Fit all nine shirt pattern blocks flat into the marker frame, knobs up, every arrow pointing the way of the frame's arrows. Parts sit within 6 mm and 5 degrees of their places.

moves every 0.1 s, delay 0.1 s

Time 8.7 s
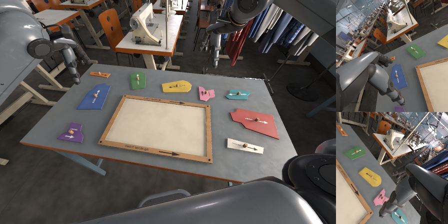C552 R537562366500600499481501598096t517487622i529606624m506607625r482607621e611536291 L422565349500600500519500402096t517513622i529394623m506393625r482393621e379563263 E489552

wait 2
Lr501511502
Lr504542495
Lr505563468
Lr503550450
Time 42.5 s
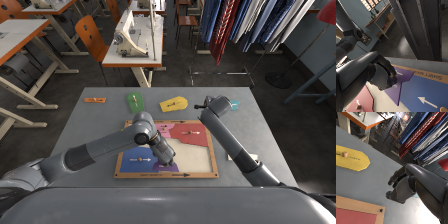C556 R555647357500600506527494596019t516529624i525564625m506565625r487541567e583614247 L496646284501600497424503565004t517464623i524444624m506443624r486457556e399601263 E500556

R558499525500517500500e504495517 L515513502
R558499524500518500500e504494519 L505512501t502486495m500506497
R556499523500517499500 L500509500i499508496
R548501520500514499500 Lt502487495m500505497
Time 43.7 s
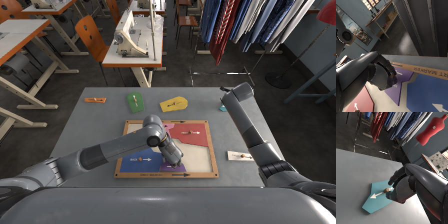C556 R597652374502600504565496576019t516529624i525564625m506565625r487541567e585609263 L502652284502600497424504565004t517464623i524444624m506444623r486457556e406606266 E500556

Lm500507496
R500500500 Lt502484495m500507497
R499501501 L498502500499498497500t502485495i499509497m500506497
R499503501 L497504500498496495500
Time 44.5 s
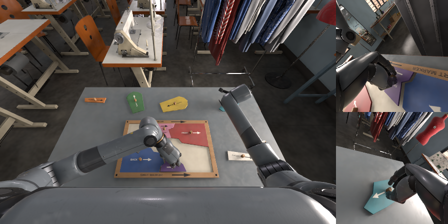C556 R597655375502600504564496576019t516529624i525564625m506565625r487541567e585609264 L502654284508600495422509562004t517464623i524443624m506444624r486457556e404606262 E500556

R500505500t500506500i499494500m500494500 L497504498
Rt500506500i499494500m500494500 L494502497
R500500499t501504499i500497499m500498499 L495501498t502488496
Rt501512496i500494498m500494497r500500498 L498501499
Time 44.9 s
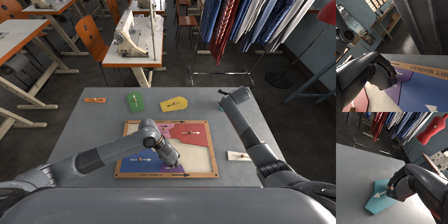C556 R597658375502600504564496576008t516534624i525559625m506559625r487541567e584610264 L500657284508600495422509562005t517464623i524443624m506443624r486457556e403606261 E500556

Rt502518494i499491497m500492496r500500497
Rt502518493i499490496m500492496
Ri499490496m500492496r500500497
Rt502516494m500493497r500500497
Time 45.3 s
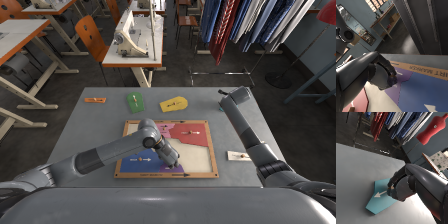C556 R597658375502600504564496576004t517537623i524558624m506558624r487541564e584610263 L500657284508600495422509562005t517464623i524443624m506443624r486457556e403605261 E500556

Rt502515494i499491497r500500497 Lt501491497i500506498m500504498
R500495500t502516494r500500497 Lt500497499i500502499m500501499
R499490500 L499499500t500501500i500499500m500499500
R499483499500499499500t502515495r500501497 Lt500501500i500499500m500499500
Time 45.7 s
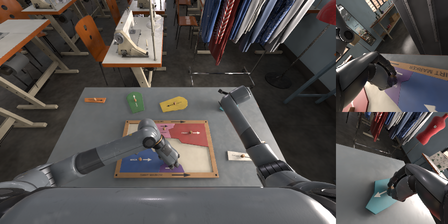C556 R597656375502600504565496576004t516537623i524558625m506558624r487541560e584610263 L500657284508600495422509562006t517465623i524443625m506443624r486457556e403605261 E500556

R497477498500497499500 Lt500502500i500498500m500498500
R490477494500492500500e510498492 L500496499t500502500i500498500m500498500
R482480489500485500500t502514495r500501499e513498484 L500493499t500504500i501494500m500495500r500501502
R472488480500476500500i499492497m500494497e515499475 L499487500m500495500r500501505
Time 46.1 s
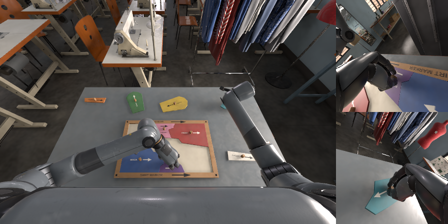C556 R594647373502600505557495582004t516537623i524558625m506558624r487542557e587609261 L500655283508600495422509562011t517467623i525440625m506440624r486457556e403605261 E500556

R463494474500468500500t502513495e518498469 L498482503501498500500r500502506
R455499469499462500500m500494498e522494468 L494482510501494500500i500499500r500502506
R451500467499458501500e524488472 L489485519500488500500r500501505
R449500467499457501500e526483478 L482490532500481500500t500501501r500500504
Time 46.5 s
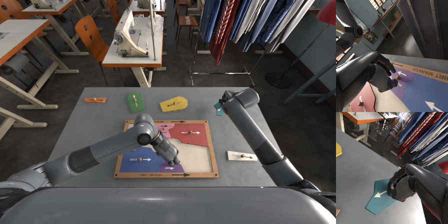C556 R576645361501600505511495599004t516537623i524558624m506558624r486543557e594608249 L498648287508600496418509557018t517470623i525435625m506435624r487460563e401604261 E500556

R449500467499457501500 L476495543500475501500
R449501466499457501500 L472499550499470501500
R449501466500457501500 L469500554500467500500
R450500467499457501500 L468500555501466501500
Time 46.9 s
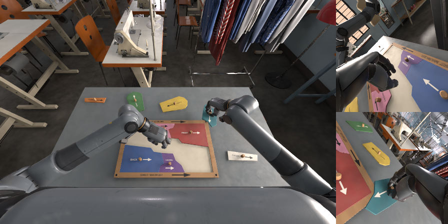C556 R554645346498600504448495585004t516537623i524558624m506558624r486543557e605600243 L487646306508600498402508520019t516471624i525435625m506435624r487460566e395601257 E500556

R450500467499457501500 L468500555500466501500
R450500467499457501500 L469500556500466501500e505506495
R450500467499457501500 L469501556500466501500e509509498
R449500467499457501500 L469501555500466501500e511509502
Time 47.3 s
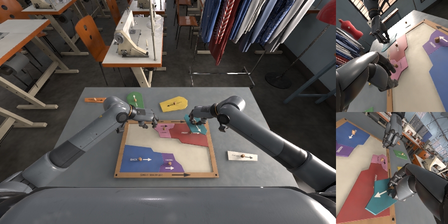C556 R532645331496600502407496537004t516537623i524558624m506558624r486543557e610593251 L473646331506600502405507469019t516471624i525435625m506435624r487460566e395601254 E500556

R449500467499457501500 L469500556501466501500e514510507
R450499468499458501500 L469500556501466501500e518511511
R451500469499459501500 L470500555500467501500e522510516
R457502473499464501500 L471500555500467501500
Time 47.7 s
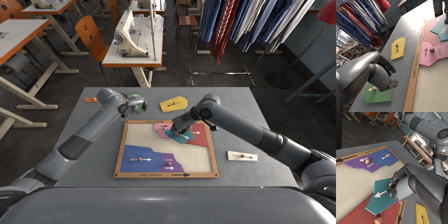C556 R510645317495600499404495474004t516537623i524558624m506558624r486543557e604594267 L460646356504600504433505426019t517471624i525435625m506435624r487460566e401605257 E500556

R467506479499472500500 L472501553500468501500
R478510486499482500500 L477503545500472501500
R488512492499490500500 L482505536501477501500
R495511496 L489508524501485501500
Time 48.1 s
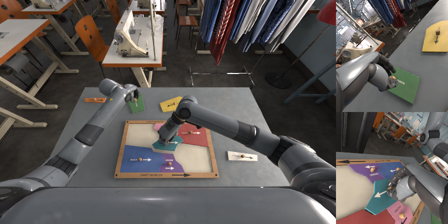C556 R497649308496600497420495440004t516537623i524558624m506558624r486543557e592597278 L448648377502600503471504404019t517471624i525435625m506435624r487460566e411607267 E500556

R499508499500499500500 L495510513501492501500
L498510505
L500507501
hold
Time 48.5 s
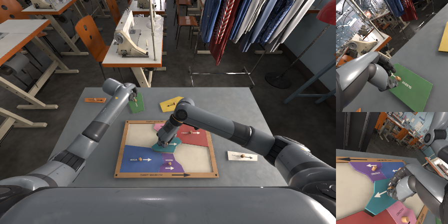C556 R496652308496600496421495438004t516537623i524558624m506558624r486543557e589598279 L445652383501600504482505402019t517471624i525435625m506435624r487460566e415608271 E500556

R500500500 L501501500500500500500
hold
hold
R501502500500500503500 L501501500
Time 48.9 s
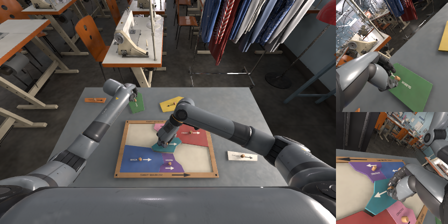C556 R496652308496600496421495439004t516537623i524558624m506558624r486543557e589598279 L445652383501600504482505402019t517471624i525435625m506435624r487460566e416608271 E500556

R501504500500500505500 L501504500
R501505500500500504500 L501508500
R501506500 L501512500
R500507501 L500512500
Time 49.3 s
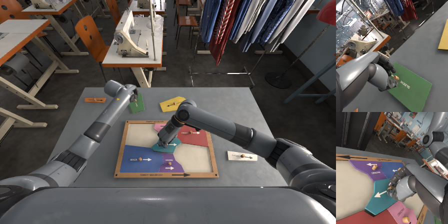C556 R497654308491600496422491439004t516537623i524558624m506558624r486543557e590599278 L445655383501600504482505402019t517471624i525435625m506435624r487460566e416608271 E500556

R499506500 L499509500t500496500i500503500m500502500
R500504500 L499505500t500494500i500505500m500504500
Lt500494500i500505500
R500501500 Lt500495500i500505500m500504501
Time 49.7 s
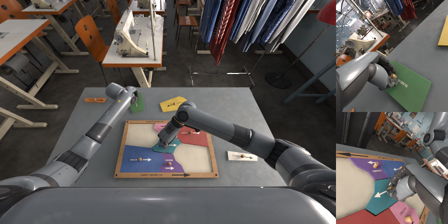C556 R497656308491600496422491439004t516537623i524558624m506558624r486543557e590599277 L445658383501600504482505402012t517467624i525439625m506438624r487460566e417609271 E500556

R500501499 L500500500m500504501
Lt501496498i500502499m500501499
Lt501490496i500505498m500503497r500500498
Lt501488496i500505498r500500497
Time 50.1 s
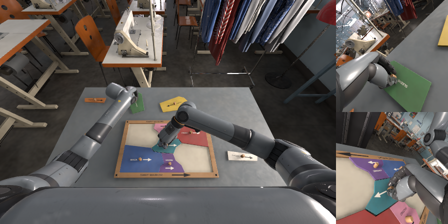C556 R496656308491600496422491439004t516537623i524558624m506558624r486543557e590600277 L445658383501600505482505402007t517464624i525441625m506440625r487460566e417609271 E500556

Li500506498m500504498r500500497
Rt501510497i500494498m500495498 Lt502486495i499508497m500506497r500500497
Rt500503499i500498499m500498499 L500495500r500500497
R500499500t500499500i500501500m500501500 L500490500r500500497
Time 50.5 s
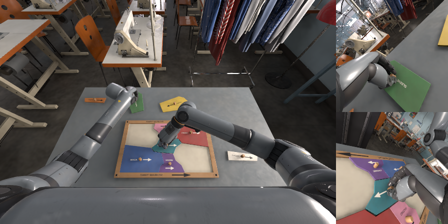C556 R497656308491600496422491439005t516537623i524558624m506558624r486543557e590600277 L445658383501600504482505402004t516462623i525442624m506440624r487460562e417609271 E500556

Rt500499500i500501500 L500483499m500506498r500500497
R500499500t500499500i500502500m500502500 L501478497500502500500
R500497500t500498500i500502500m500503500 L503478491500508500500r500499497
R500493500t500495500i500505500m500505500r500499501 L505481483500515500500t502485495i499509497m500507497
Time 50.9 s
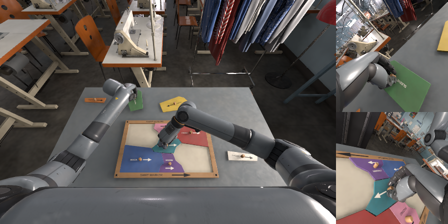C556 R497656308491600496422491439009t516535623i525560625m506560625r486543557e590599277 L446650382501600505479505402004t516462623i525442624m506440624r487460559e416608271 E500556

R500488501500501500500r500499505 L508487473500524500500t502484494i499510497m500508497
R500484502500503500500r500499505 L511493463500532500500t503483493i499510496m500509496r500499499
R501483508500508500500r500499506 L513497456499538499500t503484494m500508497
R502485515500516499500t501499500r500499505 L514499452499541499500t503485495i499509497r500499499
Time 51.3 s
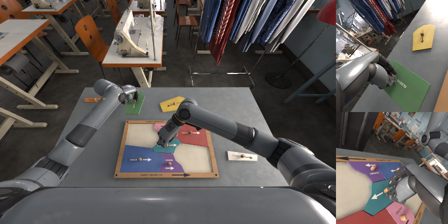C556 R497650309491600497419491442018t516530623i525565625m506565625r487541561e591598277 L450646369502600504443505418004t516461623i524442624m506440624r487458557e406605265 E500556

R504491525500527499500r500499504 L515500451499542499500
R506496532500537499500e508507481 L515500451499543499500
R508499539500543499500r500500501e504511478 L515500451499543500500t502487495i499508497m500506497
R507500542500547499500e498514478 L515500452499542500500t502488496i499507498m500505498
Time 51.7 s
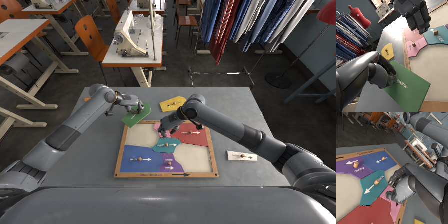C556 R499647321492600500402492483019t517530623i525565625m506565625r487540566e594599273 L456646347504600502406504467004t517462623i524442625m506441624r486458556e395598261 E500556

R507501544500548499500e490518479 L514500452499542499500t502490497i500506498
R506501544501549499500e480523481 L514501454498541499500m500504498
R506501544501549499500e469525484 L512503460498535500500t501491497
R506500544501549500500e459524488 L510506468499528500500t501491497i500505498
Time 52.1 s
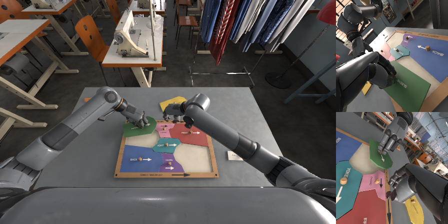C556 R502646341494600503415494553019t517530623i525565625m506565625r487540566e590606265 L462646327504600498404504528005t517462623i524442625m506440624r486458556e392595262 E500556

R507500544501549499500e452521495 L506510479499519500500t501492497
R507501544500549499500 L504513489499510500500
R505501543500548499500e455505518 L502512495499504500500t502490497
R505501541500546499500e471491533 L500508499t502488496i500506498m500505498
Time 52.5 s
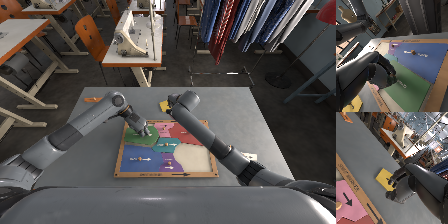C556 R505647360497600504473495596019t517529623i525565625m506565625r487540566e570615264 L464651319503600497413504550005t516463623i524442624m506440624r486458556e393595264 E500556

R505501537501540499500e481485538 L500504500t502486495i499507497
R505503530501532499500e486483535 L501501500500500500500
R503506519501522500500e491486525 L501500499
R502508510501512500500e496491514 Li499508497m500506497
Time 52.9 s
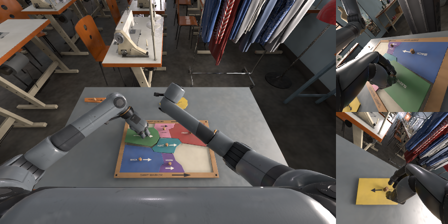C556 R507648375500600504527496596019t517529623i525565625m506565625r487540566e560610278 L464652318503600497414505550004t516462623i524442624m506440624r486458556e394596264 E500556

R501508504501505500500e500495507 Lt502485495m500507497
R501505502e503497504
hold
hold
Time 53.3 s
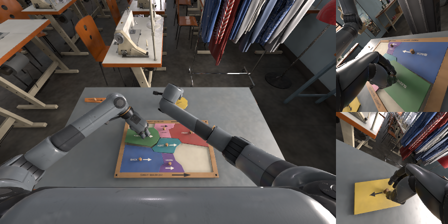C556 R508651377500600505534495594019t517529623i525565625m506565625r487540566e560607283 L464652318503600497414504550004t516462623i524442624m506440624r486458556e394596264 E500556

hold
R499501499 L499501500500497501500t502487495m500506497
R499504499 L499503500500495501500
R500509499 L499506500500497501500
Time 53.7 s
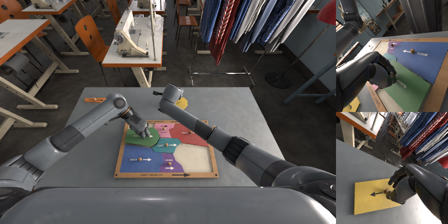C556 R507651377500600505534495594019t517529623i525565625m506565625r487540566e560607283 L464653318503600496412504548004t516462623i524442624m506440624r486458556e393596264 E500556

R500513500 L499507500
R500512500e500499502 L500507500
R500508500t500501501i500497500m500497500e503497504 L501507500t503486495m500507497
R501505500t500503501i500495500m500495500 L501504498
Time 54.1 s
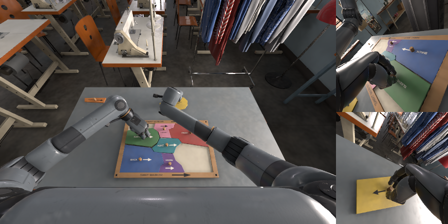C556 R507656376500600505534495594019t517529623i525565625m506565625r487540566e559607282 L464656318502600496411503546004t516462623i524442624m506440624r486458556e394597263 E500556

Rt500504500i500495500m500495500 L500502496
Rt500506500i499495500m500495500 L500501496
Rt500504499i500498499m500499499 L500501498
Rt501514496i499493498m500494497r500500498
